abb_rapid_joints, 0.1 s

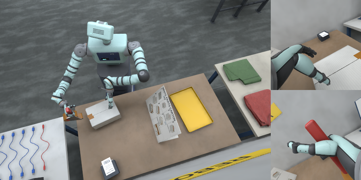R joints 45 37 2 92 96 -65 74, 615 -192 385, 13 98 -18, 99 -14 -3, 13, tips 74 7 84, 17 33 57, 5 33 59. L joints 100 38 -91 116 76 -98 173, 483 -10 225, 21 -35 -91, -90 -44 -4, 78, tips 12 6 105, 18 -84 105, 3 -85 105. Torso joints 261. Base. Camera 957 247 1480, -43 -2 -90, 1 100 -2
T_ROB_R: MoveAbsJ [44.5,37.2,2.0,92.2,96.0,-65.1,74.4], vmax, fine, tool0;
T_ROB_R: g_MoveTo 13.3;
T_ROB_R: Set_thumb [73.8,7.2,83.9];
T_ROB_R: Set_index [16.9,32.9,57.0];
T_ROB_R: Set_middle [5.3,33.2,58.5];
T_ROB_L: MoveAbsJ [100.2,37.8,-91.3,116.4,75.9,-98.3,173.2], vmax, fine, tool0;
T_ROB_L: g_MoveTo 77.6;
T_ROB_L: Set_thumb [12.4,5.8,104.7];
T_ROB_L: Set_index [18.2,-84.1,105.4];
T_ROB_L: Set_middle [3.4,-84.7,105.2];
Set_torso [261.0];
Set_base [0.0,0.0,0.0];

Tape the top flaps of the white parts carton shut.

T_ROB_R: MoveAbsJ [40.9,34.0,6.6,87.6,103.1,-62.7,63.0], vmax, fine, tool0;
T_ROB_R: g_MoveTo 12.3;
T_ROB_R: Set_thumb [73.6,10.1,84.5];
T_ROB_R: Set_index [17.5,35.2,51.8];
T_ROB_R: Set_middle [5.3,35.4,55.7];
T_ROB_L: MoveAbsJ [99.1,37.8,-90.8,116.7,75.1,-99.1,173.4], vmax, fine, tool0;
T_ROB_L: g_MoveTo 78.0;
T_ROB_L: Set_thumb [12.4,5.8,104.8];
T_ROB_L: Set_index [18.1,-84.1,105.4];
T_ROB_L: Set_middle [3.4,-84.8,105.4];
Set_base [0.1,0.0,0.0];
